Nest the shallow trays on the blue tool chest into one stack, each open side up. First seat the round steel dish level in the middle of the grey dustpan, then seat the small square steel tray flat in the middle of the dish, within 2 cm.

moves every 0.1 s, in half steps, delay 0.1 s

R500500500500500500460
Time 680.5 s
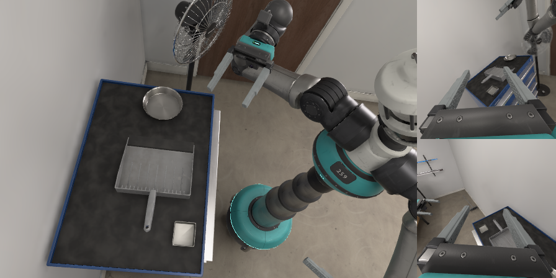C564 R528633336452529417419520555080e555681405 L571665247427506568566532568080e659705235

R499512506502500500460
R493532517506502501460
R489556531512506503462
R484576544516508503500
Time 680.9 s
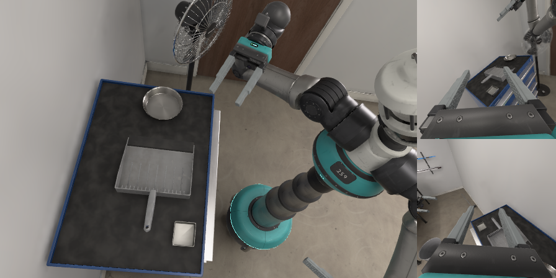C564 R527638339450531419419517556054e556684404 L571665247427506568566532568080e659705235

R482590550518508502500e554564493
R482594550520506502500e579556511
R483594554522508502500e588546514
R481594554522508502500e591540512
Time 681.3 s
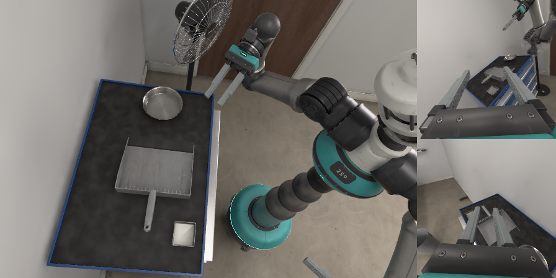C564 R523658350445541427422508562030e568698403 L571665247427507568566532568080e659705235

R481594554520508504500e582538497
R481592554520508504500e569540484
R481592552520508502500
R481592552520508502500
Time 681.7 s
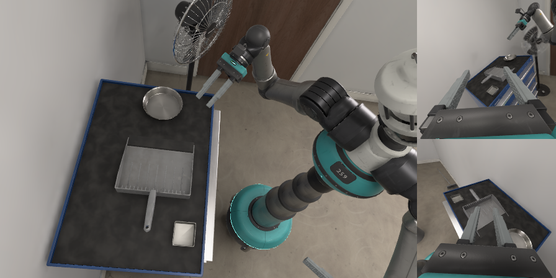C564 R519679362440550437426496567030e586707402 L571665247427506568566532568080e659705235

R481594554522508504500
R481594554522508504500
R478594550520508502500
R474594546520510502500
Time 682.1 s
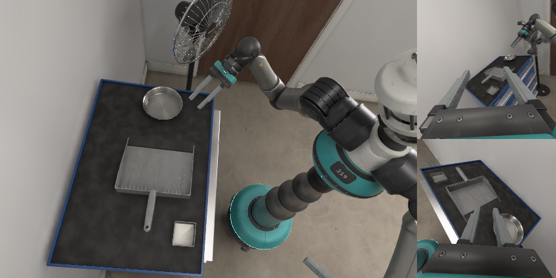C564 R514700373436557449430483570030e598714396 L571665247427506568566532568080e659705235

R471590539520508504500
R470586529520508502500
R474570518516506503500
R477548508510504503500
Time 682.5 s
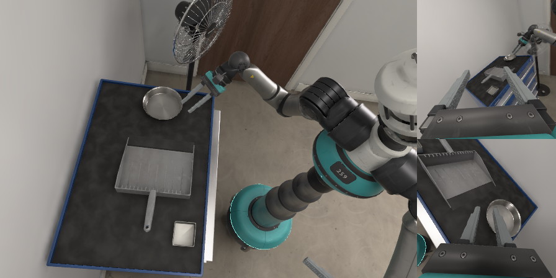C564 R508719381432563462434472570030e605717391 L571665247427507568566532568080e659705235

R486526503
R496508500502502500500
R500500500
hold
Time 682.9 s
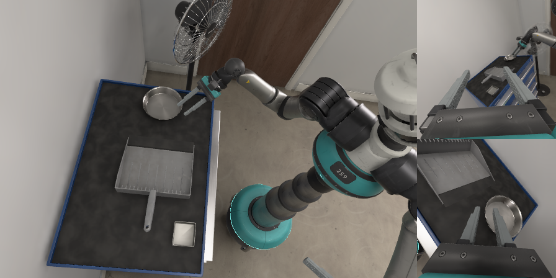C564 R506724381431564465436469570030e605718388 L571665247427507568566532568080e659705235

hold
R494508499
R488520499e491506487
R480534498
R473544494
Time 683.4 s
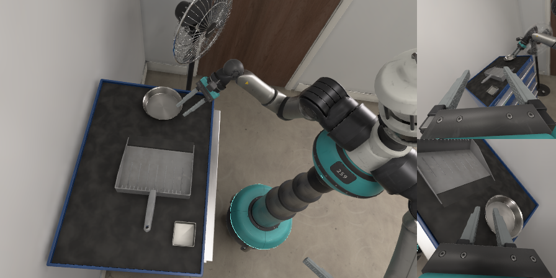C564 R505726381431564465436469570030e604719387 L571665247427506568566532568080e659705235

R476542496
R480532496
R486524497
R488518499
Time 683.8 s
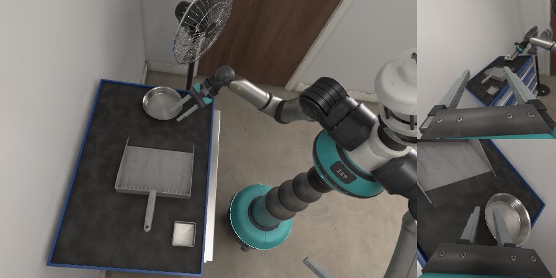C564 R499735380431564465436469570030e602720384 L571665247427507568566532568080e659705235

R494512499
hold
R500502500
hold
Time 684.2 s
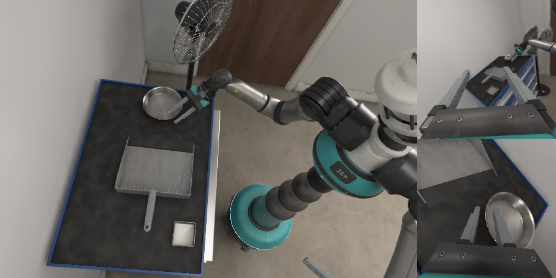C564 R497738380431564465436469570030e601720384 L571665247427506568566532568080e659705235

R500500500500500500470
hold
hold
hold
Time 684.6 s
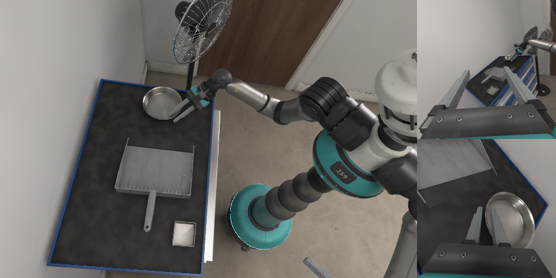C564 R497738380431564465436469570014e601720384 L571665247427506568566532568080e659705235

hold
R500500500
hold
hold
R500482500
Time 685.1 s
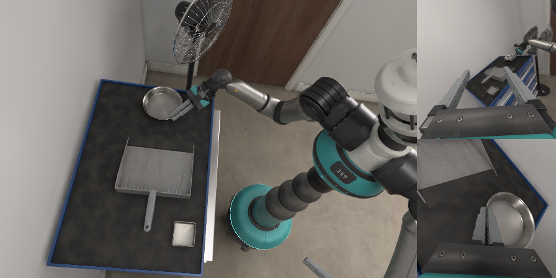C564 R497738380431564465436469570004e601720384 L571665247427506568566532568080e659705235

R500462496
R500444476500498500500
R502440452500496502500e482502498
R503454425500492502500e484508483
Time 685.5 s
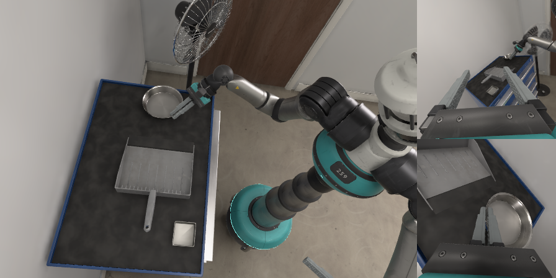C564 R497729376432564464435470570004e599719386 L571665247427507568566532568080e659705235

R506476409500490502500e488512475
R505490403500490502500
R505496403500490502500
R505496403500490502500
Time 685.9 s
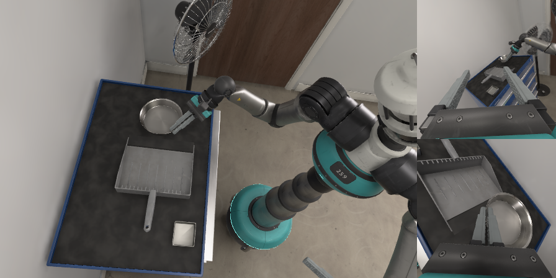C564 R498725357435564460431470565004e596722381 L571665247427507568566532568080e659705235

R505498401500490502500
R505498401500492502500e488512455
R505498403498492502500e488510451
R506502409498490502500e490508457
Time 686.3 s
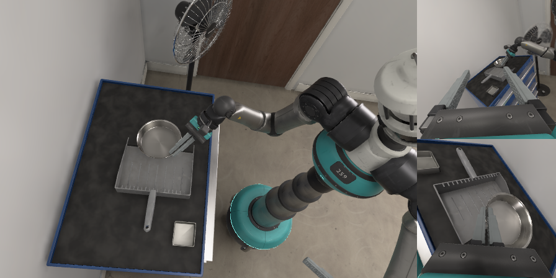C564 R499725335437564456427469561004e593724373 L571665247427507568566532568080e659705235

R505508423500492500500
R503512447500494500500
R503514470500496502500
R503510488
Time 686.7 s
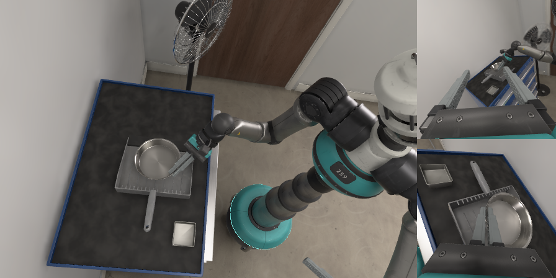C564 R500727320440564452423470557004e591726365 L571665247427507568566532568080e659705235

hold
hold
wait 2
R496514502505500506500
R494530503509500507500
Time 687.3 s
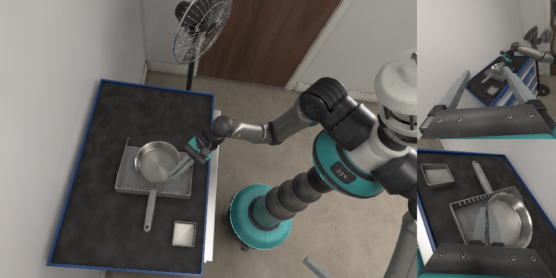C564 R500728319440564452423470557004e592726364 L571665247427506568566532568080e659705235

R498532500507500505500
R500524500
R500518502502500504500
R500512502
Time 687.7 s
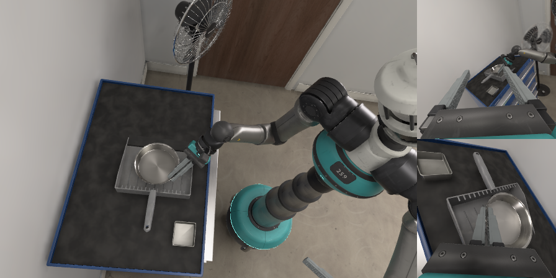C564 R499735320438564455424465555004e596726365 L571665247427506568566532568080e659705235

R500506500
hold
hold
hold
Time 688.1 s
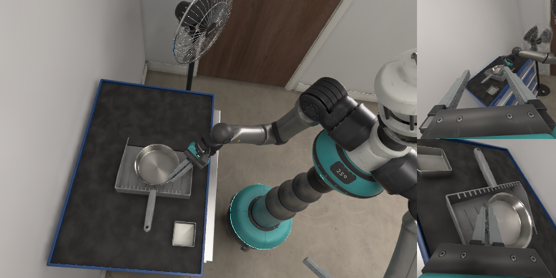C564 R499737320437563455425464555004e597726365 L571665247427506568566532568080e659705235

R500500500500500500516
hold
hold
hold
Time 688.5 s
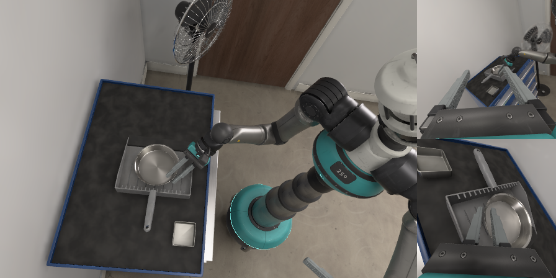C564 R499736320437563455425464555020e596726365 L571665247427506568566532568080e659705235

hold
hold
R512484505500500500508
R522464504500498498500
R529450491497492494500
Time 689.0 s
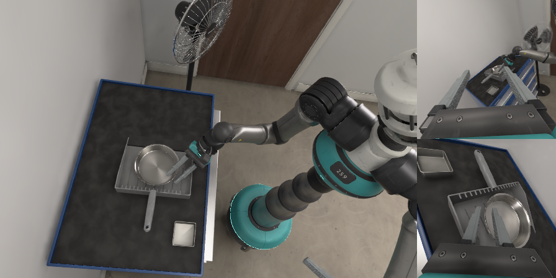C564 R500735320437563455425464555025e597726366 L571665247427506568566532568080e659705235

R530446471495486490500e467498495
R521460448493478487500e448496485
R510480429490470483500e434494480
R501492420490468483500e429490474
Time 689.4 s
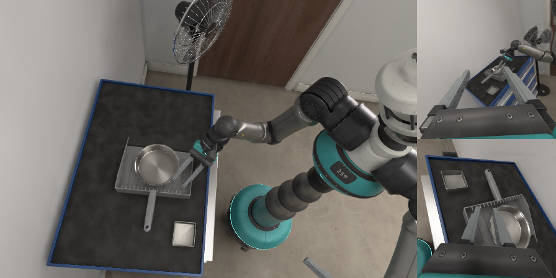C564 R506725312449566444415473546028e590725365 L571665247427506568566532568080e659705235

R497496420490468483500e433488468
R499500420490468481500
R499504422490468481500
R498510428490470483500
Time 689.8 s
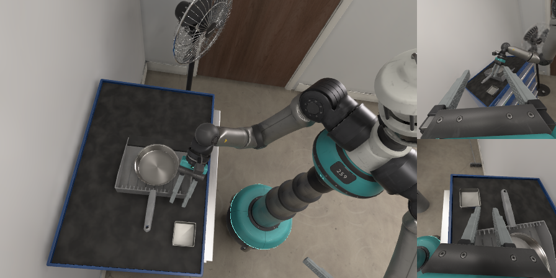C564 R506724294474567430404488525028e575723358 L571665247427506568566532568080e659705235

R498514436493474485500
R500514454493482489500
R502514474495488494500
R501510490498494498500
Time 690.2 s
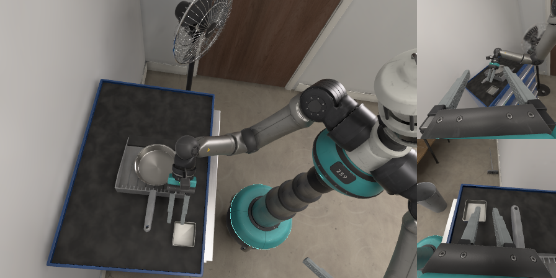C564 R505727282494564424400500508028e566719352 L571665247427507568566532568080e659705235

R500502498
hold
hold
R497514494e505502490
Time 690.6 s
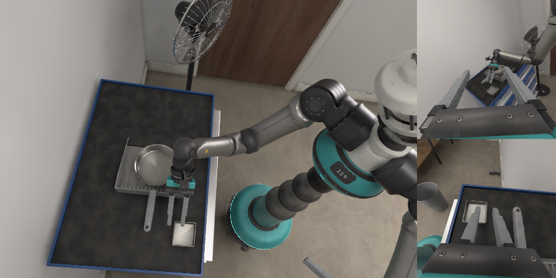C564 R505728281495564423400500506028e565718351 L571665247427506568566532568080e659705235

R497530486
R496540480
R496546480
R496540482
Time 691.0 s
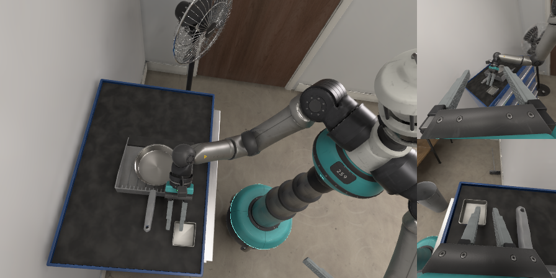C564 R505734278495564423400500506028e567719349 L571665247427506568566532568080e659705235

R499530484
R499522488
R499518492
R500510496
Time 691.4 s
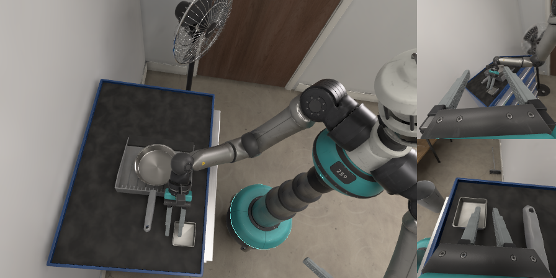C564 R504741275495564423400500506028e568719348 L571665247427506568566532568080e659705235

hold
R500500500
hold
R500500500500500498472
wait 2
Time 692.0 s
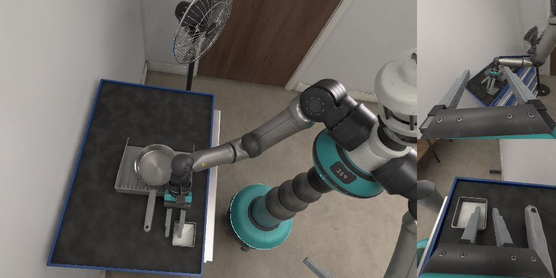C564 R504742274495564423400500506028e568719348 L571665247427506568566532568080e659705235

hold
hold
hold
hold
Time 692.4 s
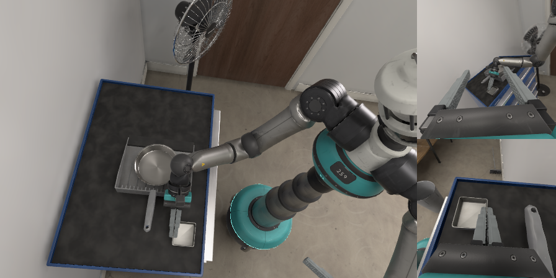C564 R504742274496564423400501506002e567719348 L571665247427506568566532568080e659705235

hold
R500480500e497498492
R498456502500502500500
R495434510500510500500
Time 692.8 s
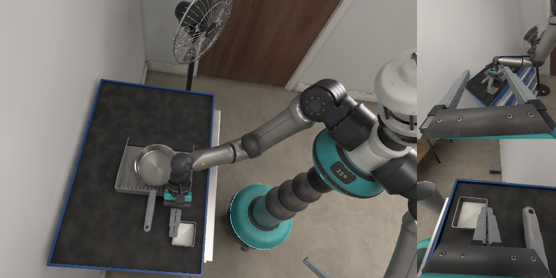C564 R504739275495564423400501507002e567719347 L571665247427506568566532568080e659705235

R488424525500518500500
R478432548500526500500e499500510
R470448569500532500500e507504515
R469472581500534500500e514508525
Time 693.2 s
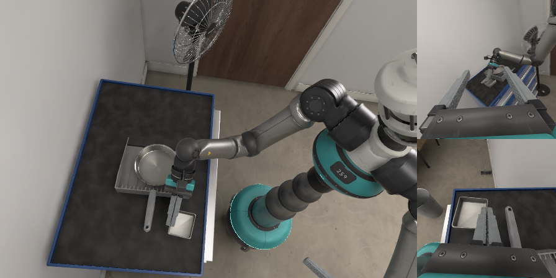C564 R501724283483564425403500523002e566719349 L571665247427506568566532568080e659705235

R466490587500534500500e517510533
R464498592500536500500e519510532
R464498592500536500500e517508529
R464500592502534500500e514506525
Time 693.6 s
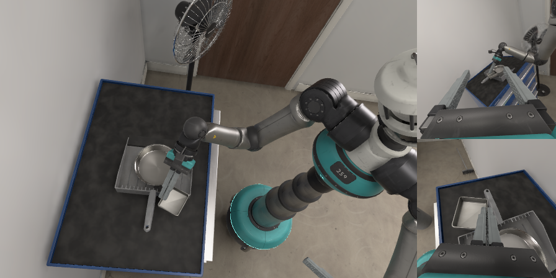C564 R493721302463564432412500548002e570721355 L571665247427506568566532568080e659705235

R464502592502534500500e514504523
R464502594500536500500e514502521
R466504591500536500500e514502517
R469512585502532500500e513504513
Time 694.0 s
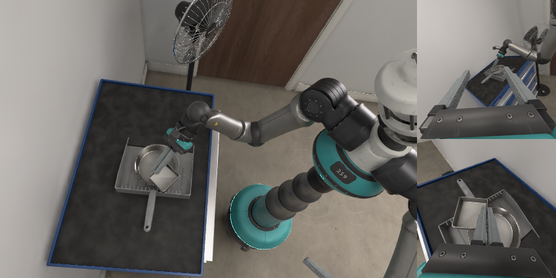C564 R486721323447564444428501569002e573722360 L571665247427506568566532568080e659705235

R473522575502530500500
R482526550500522500500
R492524525500514500500
R497516508500508500500
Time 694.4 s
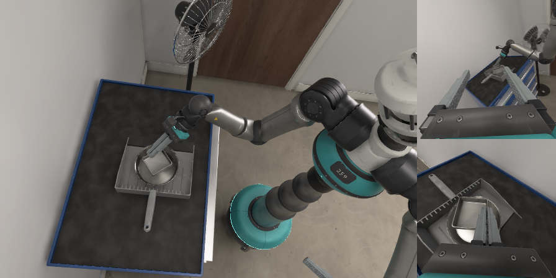C564 R481726337438564456442501582002e576723362 L571665247427506568566532568080e659705235

hold
hold
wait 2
R500518500
R500536500
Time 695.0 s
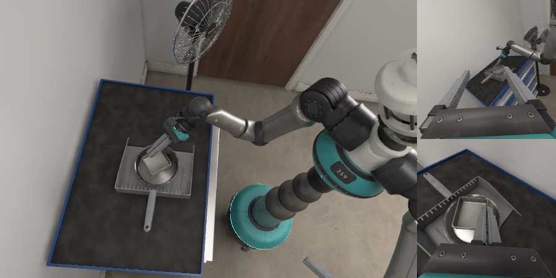C564 R481727337436564457444500583002e578723362 L571665247427506568566532568080e659705235

R502540500
R502536500
R500526500
R500516500
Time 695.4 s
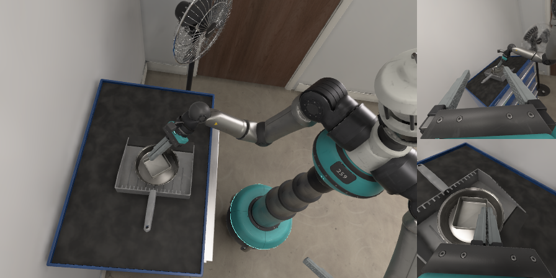C564 R481735337437564457444500583002e581724362 L571665247427506568566532568080e659705235

R500508500
hold
hold
R500502500500500500518
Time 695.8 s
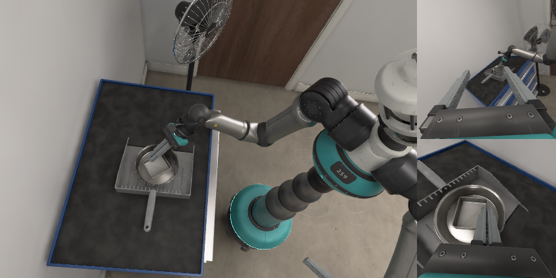C564 R481737337436564457444500583002e582724362 L571665247427506568566532568080e659705235

hold
hold
hold
hold
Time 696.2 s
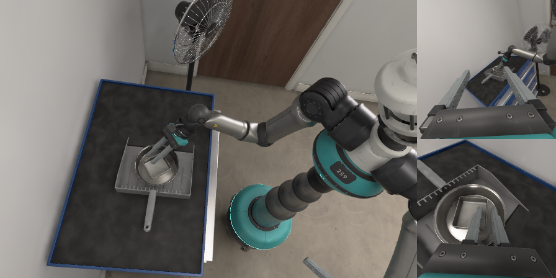C564 R481738337436564457444500583020e582724362 L571665247427506568566532568080e659705235

hold
R507486505500500500508e500500496
R513470509
R519456512500500502500
R526444516498500502500
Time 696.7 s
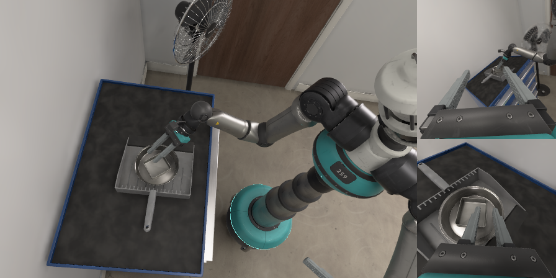C564 R483733338436564457444500583028e582724362 L571665247427506568566532568080e659705235

R534432517496500504500
R539426513495500509500e509502509
R539434511495500509500e510502503
R537444507495500507500
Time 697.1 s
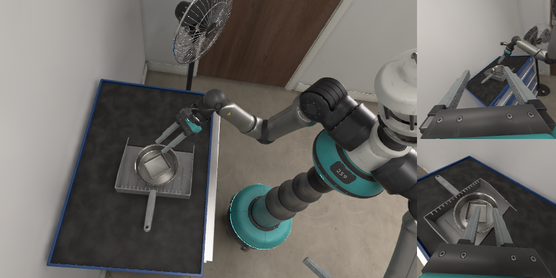C564 R490718341433559455445500583028e584724365 L571665247427506568566532568080e659705235

R526460504496498504500
R516474503496498504500
R508488499498500502500
hold
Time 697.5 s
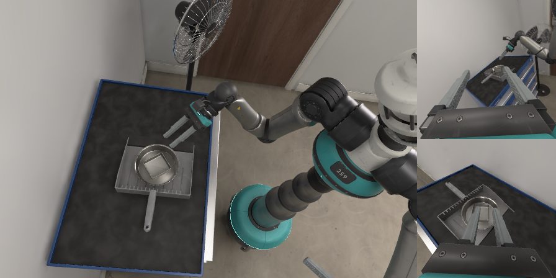C564 R496710342431556454444500583028e586725366 L571665247427506568566532568080e659705235

R500500500
hold
hold
hold
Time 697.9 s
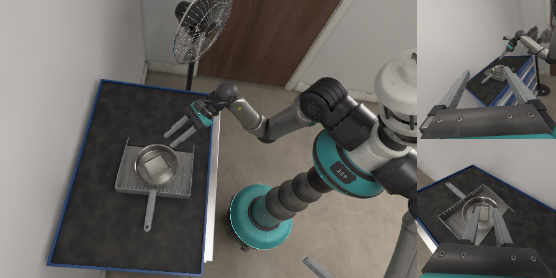C564 R496710342431556454444500583028e586725366 L571665247427506568566532568080e659705235

hold
hold
hold
hold
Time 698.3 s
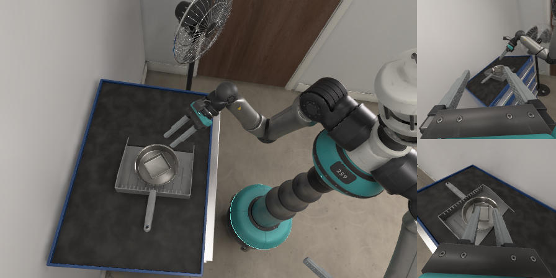C564 R496710342431556454444500583028e586725366 L571665247427506568566532568080e659705235

hold
hold
hold
hold
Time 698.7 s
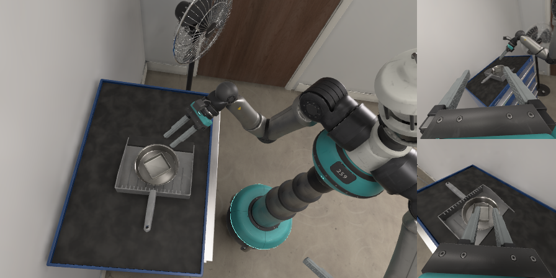C564 R496710342431556454444500583028e586725366 L571665247427506568566532568080e659705235

done
